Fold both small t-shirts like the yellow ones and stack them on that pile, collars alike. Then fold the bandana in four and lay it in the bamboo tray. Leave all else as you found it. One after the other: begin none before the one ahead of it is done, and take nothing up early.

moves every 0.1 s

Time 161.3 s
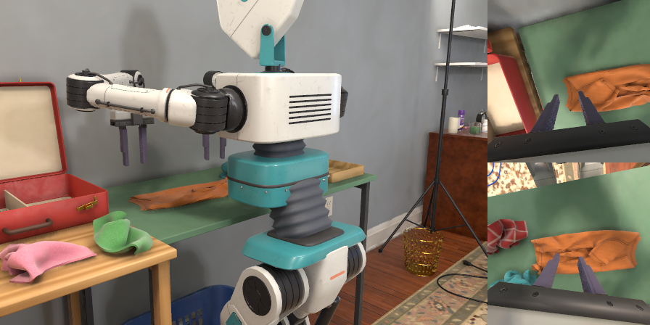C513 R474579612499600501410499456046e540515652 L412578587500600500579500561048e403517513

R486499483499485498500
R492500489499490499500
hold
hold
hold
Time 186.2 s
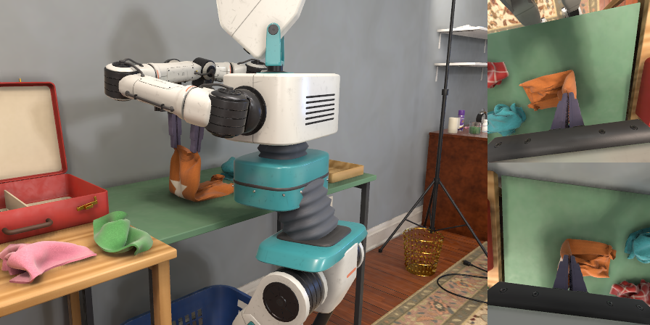C513 R441569615501600500576500565004e511507641 L461569591486598516425500434003e424511521

R488500487500496501500 L491500489499496499500 B500500478
R487500486500496501500 L491500489500496500500 B500500477
R487500486500496500500 L491500488500496500500 B500500477
R487500486500496500500 L491500488500496500500 B500500478
R487499485500496501500 L490500488500495500500e494497487 B500500479
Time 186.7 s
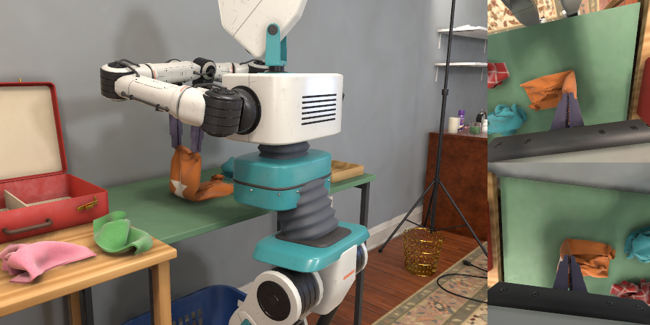C513 R442569616500600500576500565004e514507636 L461569592487598516424500435003e421511525

R487499485500495501500 L491500489500495500500 B500500479
R487500486500496500500 L492500489500496500500 B500500480
R488500488500496500500 L491500490499496500500 B500500482
R489500488500496500500 L491500490499496500500 B500500484
R489500488500497500500 L492500491500497500500 B500500487
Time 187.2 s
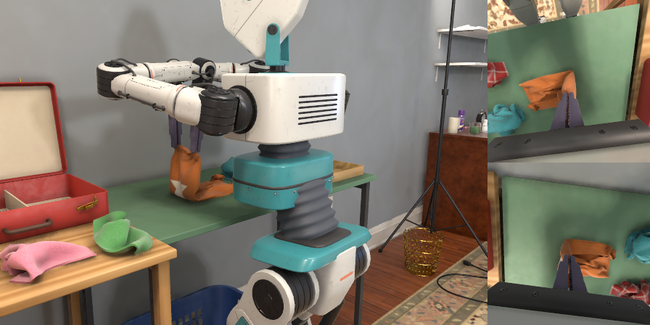C513 R441569615500600500575500566004e515508631 L461569591486598516425500434003e418510528

R490500489500497500500 L494500491500497500500 B500500489
R492500491501497500500 L494500492500497500500 B500500491
R494500493500498501500 L495500494500498500500 B500500493
R495500494500498501500 L496500496
R495500495 L497500496499499500500
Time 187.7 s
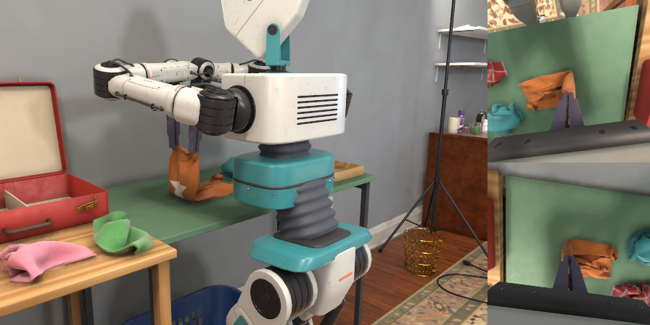C513 R440569613500600500574500567004e514508627 L459569590486598516426500433003e415511527

R496500496500499500500 L498500496
R498500498 L499500498500499500500
hold
R499500500 L500500500
hold
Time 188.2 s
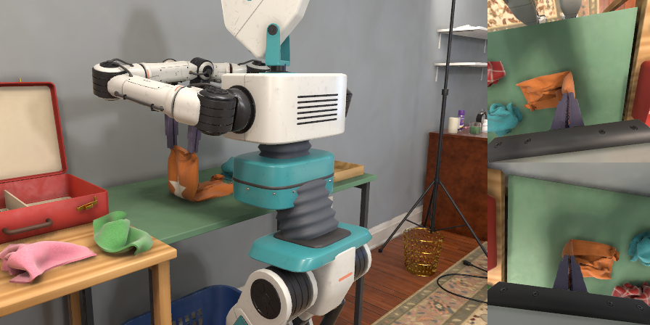C513 R439569612500600500574500568004e512508626 L459569589486598515427500432003e415511526

hold
hold
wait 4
Le500505502
Le499513504
Le499517505
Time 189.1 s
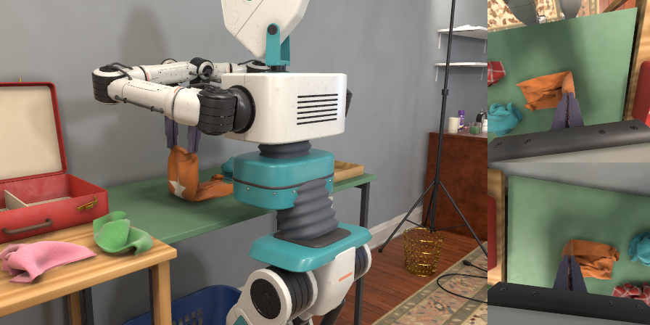C513 R439569612500600500574500568004e512508626 L459569589486598515427500432003e415513527

R504501504 L504501504
R511502511499500500500 L512502511e508496514
R517503517497500501500 L518503517e513490520
R519504519497500501500 L520505519501500501500
R518506519497500501500 L519506518
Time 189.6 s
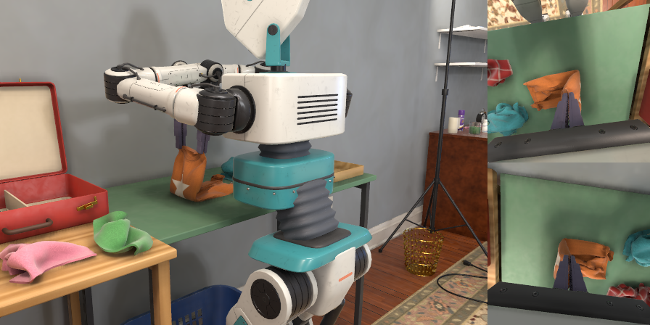C513 R445571618498600497574503568004e520509634 L466570595485598515426500432003e420513536

R517507518 L518506517
R517507517498499500500 L518507517
R516507517497499500500 L517509516
R516508516497500501500 L516509516501500501500
R515510516497500501500 L516510516
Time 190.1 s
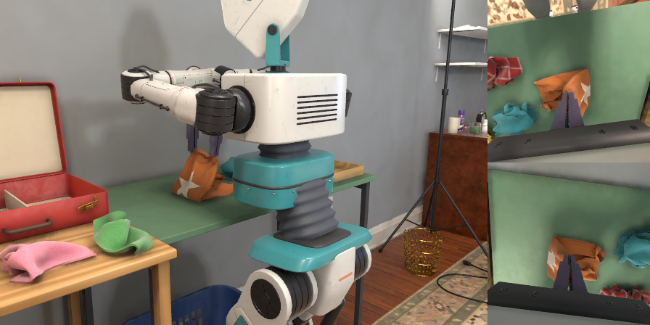C513 R455575629497600492573508568004e530512643 L476575605484597516427499432003e428514546

R515511516497500501500 L516511515500500501500
R514513516497500501500 L515513515499499501500
R514515516497500501500 L515514515499499502500
R514516515497500501500 L514516514
R513517514497500500500 L513517514500501501500
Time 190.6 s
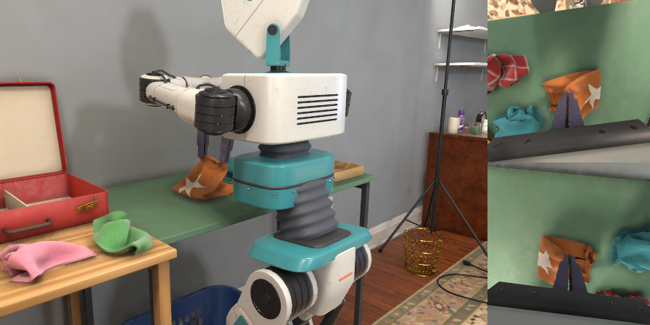C513 R463583637495599486573513567004e540518649 L484583614481597514427496431003e437517556

R512517513497500500500 L512518513500500501500
R511518512497500501500 L512518512500500502500
R510518512497500502500 L512518511499500502500
R510519511 L511519511499500501500
R509520511498500501500 L510521510499500501500
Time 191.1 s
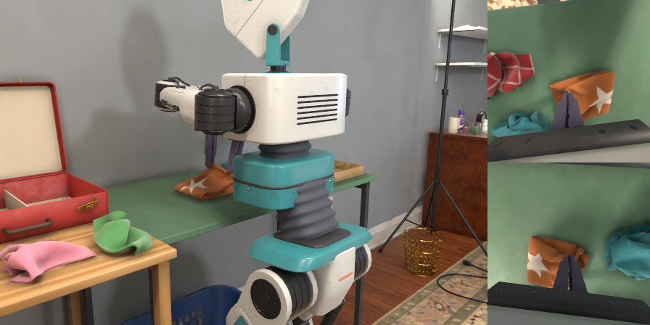C513 R469593643494598481573518567004e548524652 L490593620478597513428493431003e447522563

R509522510498500501500 L509523509499500501500
R508523510498500502500 L509524509499500502500e516518509
R506519508 L507519507499500501500e513516506
R503509504 L504510503e508508504
R500501501500501500500 L501502501500500500500
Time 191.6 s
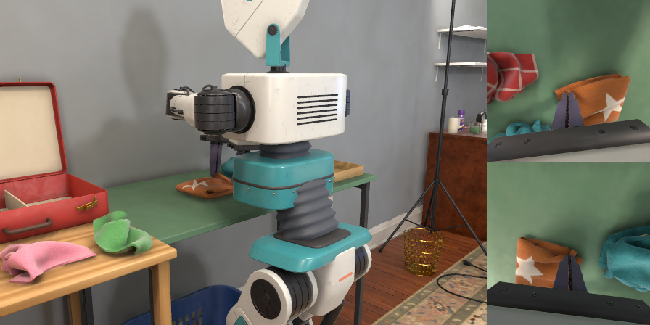C513 R472602647492597478572521566004e552529654 L493602624476596510428489431003e454529566

hold
hold
R500500500
hold
hold
R499503502 L502505498501500498500
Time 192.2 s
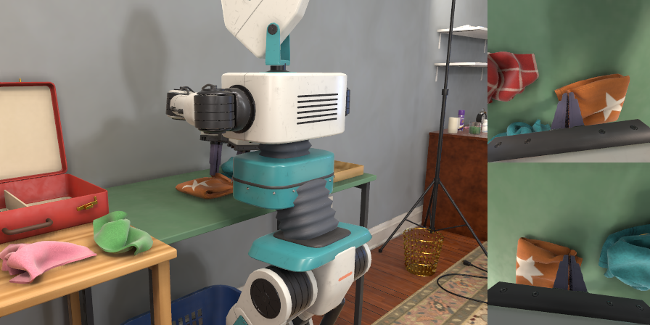C513 R472602647492597478573521565004e552529654 L493602624476596511428490431003e454529566

R498506504 L504508496503500497500
R497507504 L504508496503501496500
R498504504500500500514 L504506498502501496505
R499502504500500500504 L503503499502500497500
R501500503500500501510 L502501500501500498512
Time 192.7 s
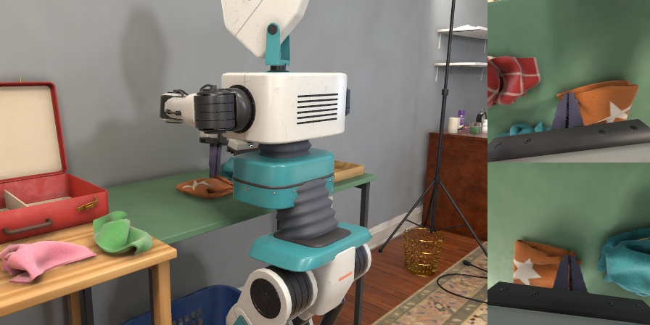C513 R471605649492597478573521565006e550530653 L495605622482597516427498432003e450531564

R501499502 L502500501501500499500
R502499502501500500505 L502499502501500499519
R502499502 L502499502
R503499502 L502499503501500499500
R506499505501500499500 L505499505502501497500
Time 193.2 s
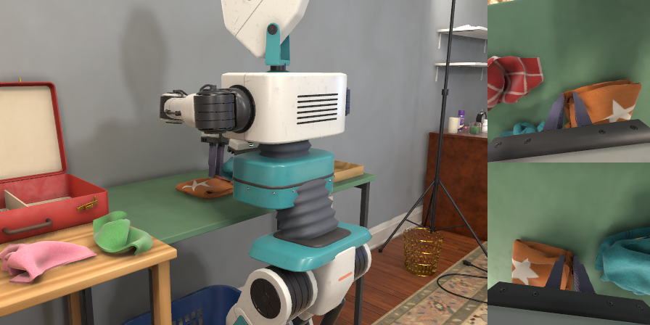C513 R473604650492597479573520566022e552530654 L497605624484597518427501432021e450531564

R508499507502500497500 L507498507503501496500
R509498508503499496500 L507498507504500496500
R508497507503499496506 L506497505504500496510
R505491505504500496500 L503491501501501497500
R501482503504500496512 L500484496498501498519
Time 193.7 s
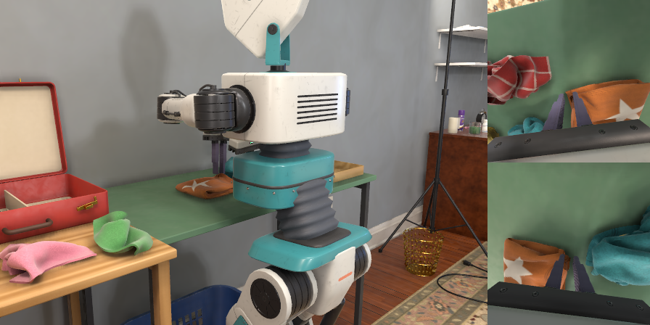C513 R476601654499599485573511567031e551528654 L499602626491597522426508433021e448531563

R499472502504499496500 L499475492497500499500
R498465502505500496506 L499468489497500499529
R499465502505500496500 L498468487497500499500
R500468502504500496503 L496473486496500500508
R501474501503500498500 L495479486
